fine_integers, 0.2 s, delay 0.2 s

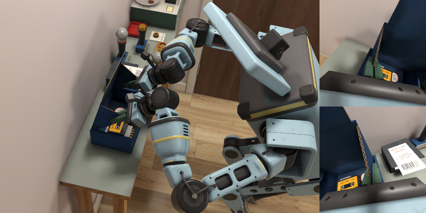R 650 29 128, 79 -9 -61, -14 -99 -4, 2. L 648 224 149, 78 9 -62, 16 -99 5, 2. Base. Camera 426 944 1093, 7 -65 -76, -98 -19 7
64981,2852,12795,27850,-2251,13693,220,64828,22427,14934,-27950,-2566,-13582,200,0,0,0

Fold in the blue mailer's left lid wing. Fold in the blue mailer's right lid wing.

64048,2343,10883,26437,-614,16881,50,63529,23102,12931,-26477,-973,-16851,3399,2,10,1
